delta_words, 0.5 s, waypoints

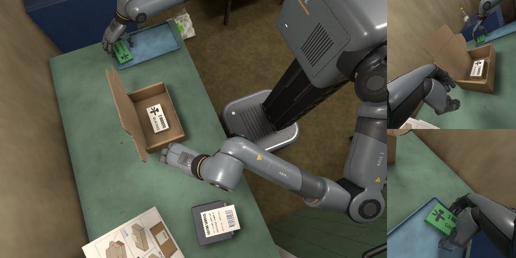R -327 827 623, -1 100 0, -86 -1 -51, 72, tips 17 1 123, 27 89 125, 6 90 125, -17 92 121. L -53 693 123, -16 98 7, 90 18 -40, 30, tips 17 -24 124, 26 -70 125, 6 -70 125, -15 -70 121. Base. Camera 1657, -1 96 29, 100 1 0

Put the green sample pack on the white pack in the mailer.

R right 14 down 7 away 8 cw 1 open 1t499500500i500502500m500499499r500500500 L right 0 tipaway 0 open 1t500500500i500500500m500500500r500500500 B501500500
